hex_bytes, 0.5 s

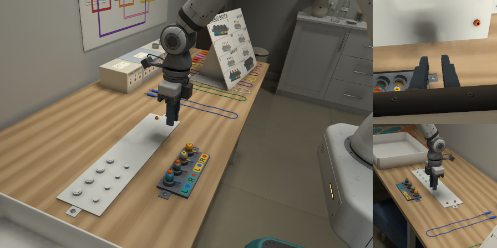R -1 392 659, 0 100 0, 36 0 93, 20. Base. Camera 464, 5 52 85, 100 -10 0

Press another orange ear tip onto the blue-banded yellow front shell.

9E4B8794A7FA80A81BD26800800800
